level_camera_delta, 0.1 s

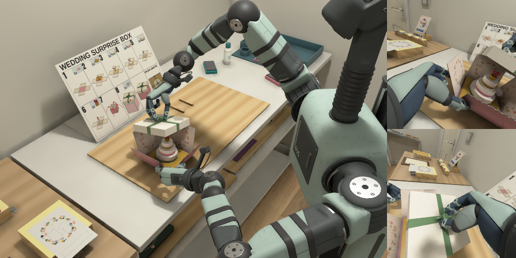R -107 732 986, 6 87 -49, -98 -4 -20, 14, tips 12 19 104, 20 45 106, 5 47 105, -8 36 47. L -68 811 839, -18 46 87, 98 0 20, 45, tips 12 5 104, 12 -68 105, 5 -37 63, -9 -34 56. Base. Camera 880, 1 62 78, 100 -1 0

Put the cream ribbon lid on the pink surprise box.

R503496487501500500486t501517495i499493497m500493497r500499500 L499499504500500500494t501493501i501501500m500500499r500500499 B500500500
